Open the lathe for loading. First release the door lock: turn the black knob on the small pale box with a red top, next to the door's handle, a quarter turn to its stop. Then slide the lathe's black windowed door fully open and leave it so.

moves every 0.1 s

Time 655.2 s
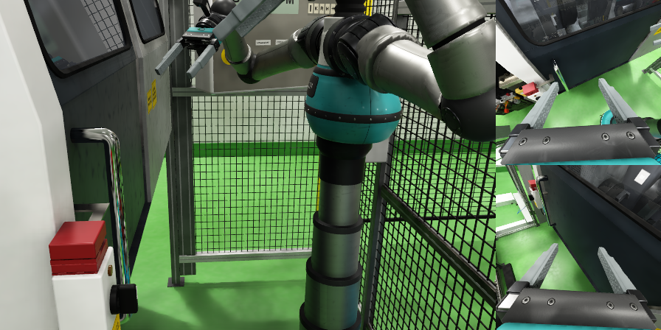C519 R461534502456556429415499552080e505539596 L496507407428565524529497596080e572526382

hold
R500503500 L500503500
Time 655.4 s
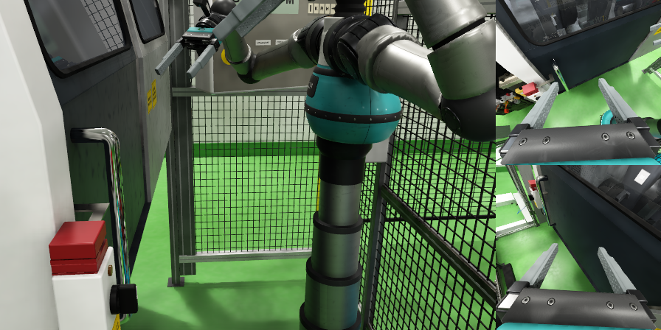C519 R461534502456556429415499552080e505539596 L496507407428565524529497596080e572526382

R500509500e500509500 L500509500e500509500
R500517500e500517500 L500517500e500517500
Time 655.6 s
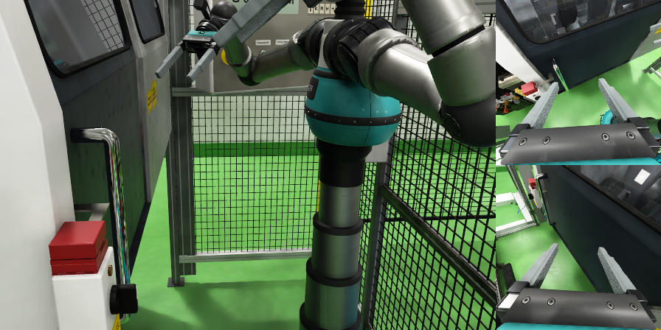C519 R461537502456556429415499552080e505541596 L496511407428565524529497596080e572528383

R500523500e501522501 L500523500e501522501
R500525500e502523501 L500525500e502524501
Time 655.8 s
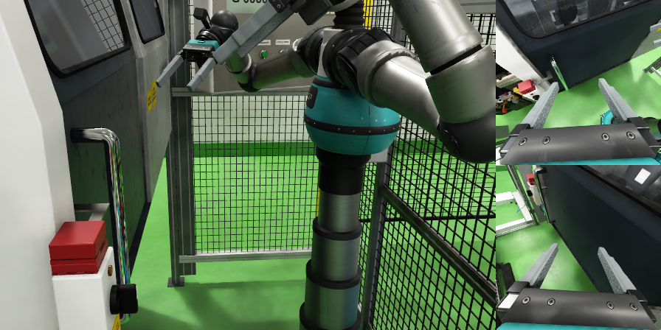C519 R461542502456556429415499552080e506546596 L496516407428565524529497596080e573533383

R500524500e501522501 L500523500e501523501
R500521500e500521500 L500521500e499521500
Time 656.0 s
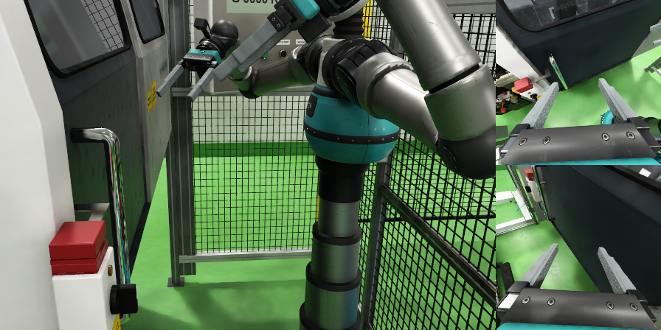C519 R461547502456556429415499552080e506551597 L496521407428565524529497596080e573538383

R500519500e499520499 L500519500e499520500
R500515500e497518499 L500515500e498516499
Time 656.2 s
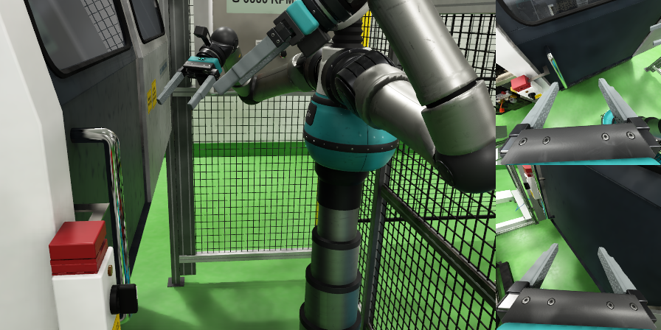C519 R461551502456556429415499552080e506555597 L496525407428565524529497596080e573543383

R500507500e497511499 L500508500e497509498
hold
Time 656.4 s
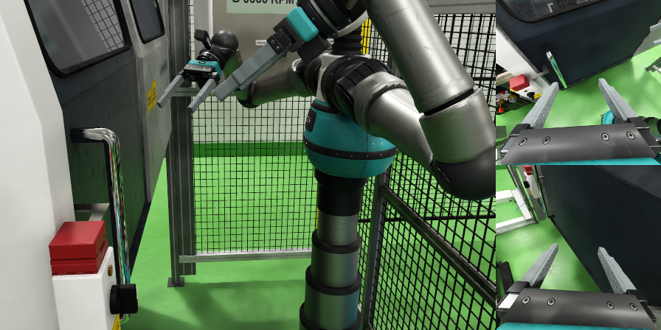C519 R461552502456556429415499552080e505558596 L496526407428565524529497596080e572545382

hold
hold
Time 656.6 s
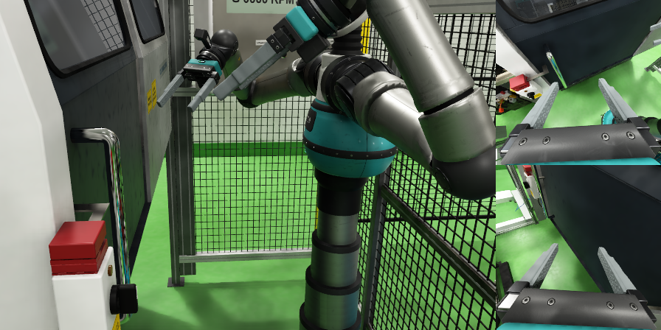C519 R461552502456556429415499552080e505558596 L496526407428565524529497596080e572545382

hold
R501507500 L500508493500498502500
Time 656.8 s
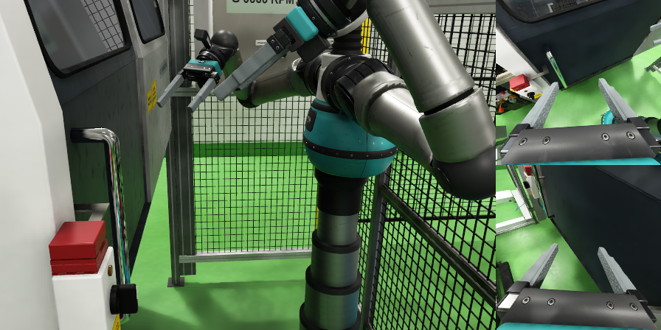C519 R461553502456556429415499552080e505558596 L495527406427565523529498596080e572545382

R502515501500499499500 L499516486500497504497
R503521501500498499500 L499523479500496506500
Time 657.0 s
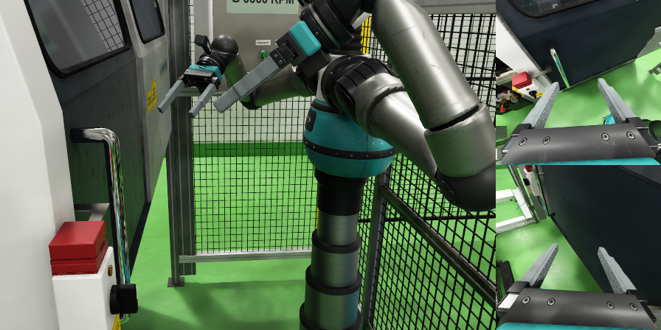C519 R462557502458556429414500551080e507559597 L495531402424562521526499597077e575549384

R503526501500498499500 L498529473500494508493
R504530501500498499500 L497534469500493509500
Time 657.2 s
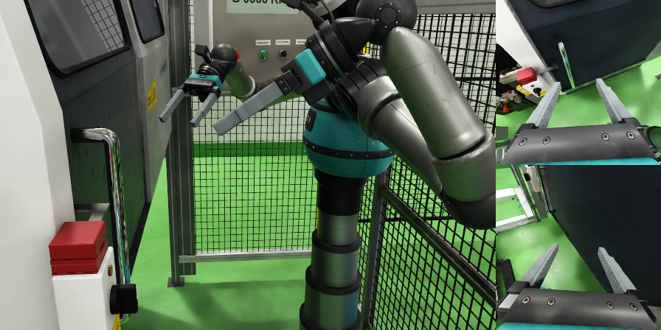C519 R462563503459556428413501550080e510561599 L495538396419557518521500598071e579557388

R505532501500498499500 L497536467500493509494
R505534501500498499500 L496536465501493509500e518534526
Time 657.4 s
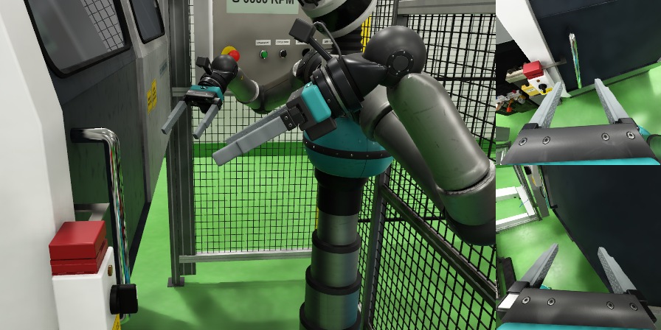C519 R464570503461557428413501548080e514563600 L494546389415551513516501599064e584566393

R504534502500498499500 L495536464501492509493
R504533502499497499500 L494536464500492509500
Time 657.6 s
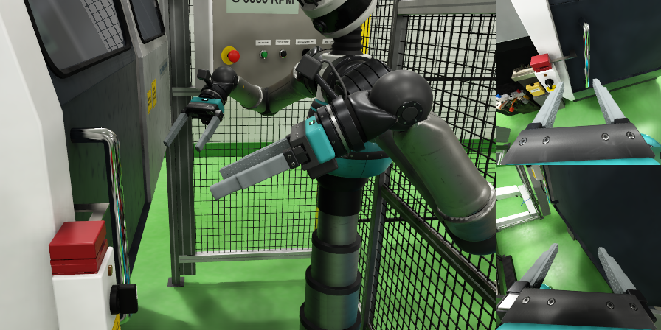C519 R465578503462557427412502547080e519565602 L493554380411545508510501600057e587573399

R504533502499497499500 L492535464500493510491
R505534501500498499500 L490534464500492510500
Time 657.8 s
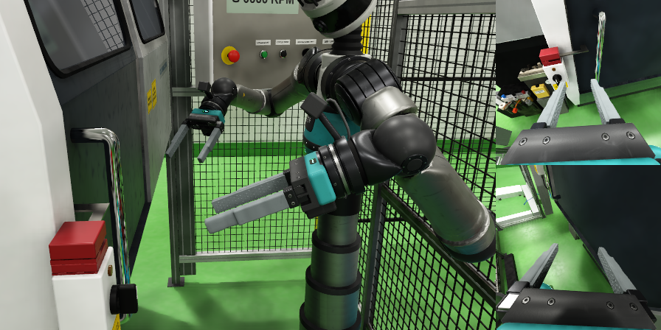C519 R466585504464556425411503545080e522567603 L491562373407538504505501600048e587579404

R505533501500498499500 L488533464500492510495
R504529502500498498500 L485529469500492510500
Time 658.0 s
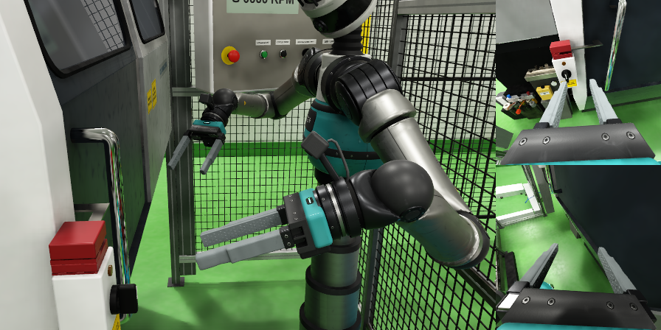C519 R467592504466557425410504543080e525568603 L488570365405530498499501600044e585584408

R503526502 L483524475501493509500
R502519501500499499500 L484515483501494507500
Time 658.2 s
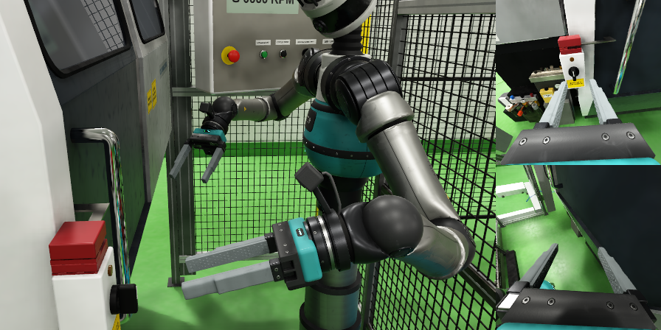C519 R468597504467557425410505543080e527569603 L484575360403524494494500600044e581588410

R502513500 L487507490500495505500
R501507500500499500500 L493503496
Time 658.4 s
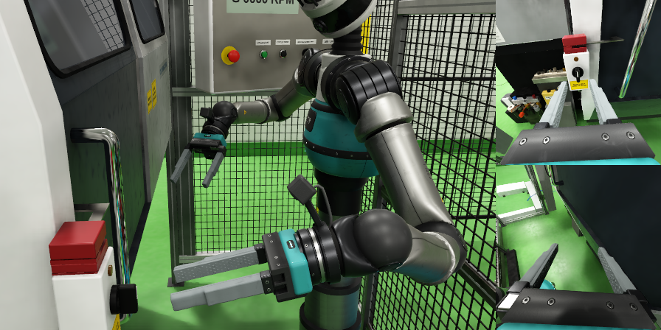C519 R468600504468557424409505542080e528570603 L481576359403521491491500600044e579590411

L498501499500499501500
hold
